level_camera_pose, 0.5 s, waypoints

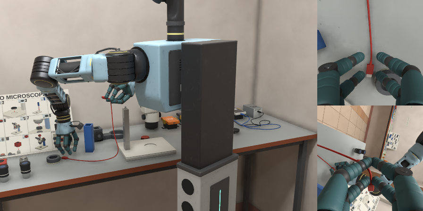R -205 327 1373, -70 40 -59, -22 -91 -34, 0, tips 19 -3 132, 19 8 132, -19 9 131, -19 -7 131. L -407 563 1391, 8 100 -3, -32 0 -95, 18, tips 19 18 131, 19 -17 131, -19 -17 131, -19 17 131. Base. Camera 607, 0 25 97, 100 1 0
R449582593430540441478409466000t500500500i500500500m500500500r500500500 L398641598508600497468500405018t500500500i500500500m500500500r500500500 B500500500

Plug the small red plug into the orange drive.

Rt500512494i500482491m500485493r500515492 L398648598509600498480500402021t500501500i500498501m500498501r500502501
